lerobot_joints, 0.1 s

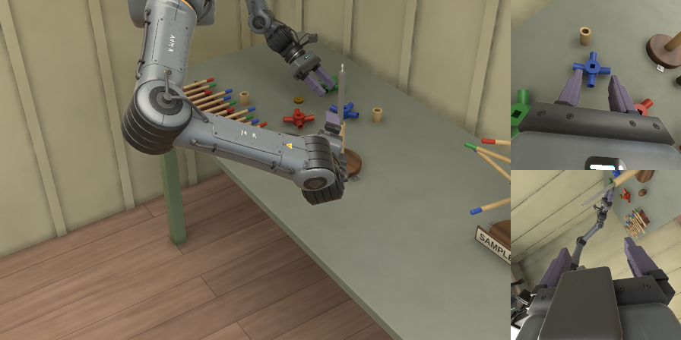R joints -35 72 7 105 -47 57 126, 308 -307 332, 11 98 -18, -33 -13 -93, 94. L joints 34 65 -108 87 31 9 -119, 386 338 81, 65 -51 -57, -62 -79 0, 46. Torso joints 539. Base. Camera 167 -1527 1156, 0 80 -59, 100 -2 -3
{"right_j1.pos": -34.8, "right_j2.pos": 72.3, "right_j3.pos": 6.7, "right_j4.pos": 105.0, "right_j5.pos": -46.8, "right_j6.pos": 56.8, "right_j7.pos": 125.6, "right_grip.pos": 100, "left_j1.pos": 33.7, "left_j2.pos": 65.2, "left_j3.pos": -108.2, "left_j4.pos": 86.9, "left_j5.pos": 31.1, "left_j6.pos": 9.0, "left_j7.pos": -118.7, "left_grip.pos": 49, "t1.pos": 539.1, "forward.pos": 0.0, "left.pos": 0.0, "turn_left.pos": 0.0}

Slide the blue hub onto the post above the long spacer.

{"right_j1.pos": -34.6, "right_j2.pos": 72.3, "right_j3.pos": 6.5, "right_j4.pos": 104.9, "right_j5.pos": -46.8, "right_j6.pos": 56.8, "right_j7.pos": 125.6, "right_grip.pos": 100, "left_j1.pos": 32.0, "left_j2.pos": 62.6, "left_j3.pos": -107.8, "left_j4.pos": 83.4, "left_j5.pos": 33.9, "left_j6.pos": 8.0, "left_j7.pos": -116.4, "left_grip.pos": 49, "t1.pos": 539.4, "forward.pos": 0.0, "left.pos": 0.0, "turn_left.pos": 0.0}
